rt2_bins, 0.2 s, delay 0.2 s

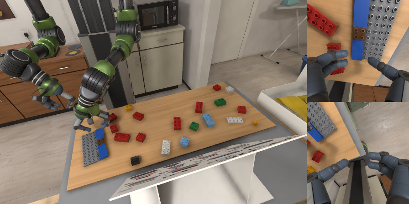R 390 -145 123, 0 0 -100, -19 -98 0, 40, tips 0 -29 130, 12 28 131, -12 28 131. L 484 -4 57, 0 0 -100, 27 -96 0, 41, tips 0 30 130, 12 -28 131, -12 -28 131. Camera 941 230 547, -76 4 -64, 13 99 -9

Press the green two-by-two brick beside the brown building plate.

0 128 128 128 128 128 128 174 128 128 128 128 128 128 128 128 128 128 128 128 128 128 128 175 128 128 128 128 128 128 128 128 128
